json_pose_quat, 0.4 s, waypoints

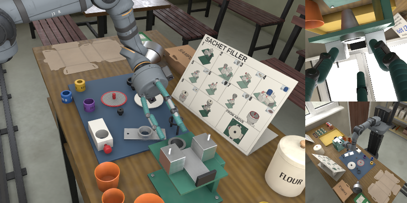R 588 -235 185, -7 -94 -34, 88 10 -45, 67. Base. Camera 206 -679 710, 45 66 -60, 85 -52 7
{"arm": {"position": [0.588, -0.235, 0.185], "rotation": [0.274, 0.441, 0.690, -0.504], "gripper": 0.067}, "base": [0.000, 0.000, 0.000]}

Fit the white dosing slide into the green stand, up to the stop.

{"arm": {"position": [0.571, -0.167, 0.205], "rotation": [0.256, 0.529, 0.705, -0.396]}}
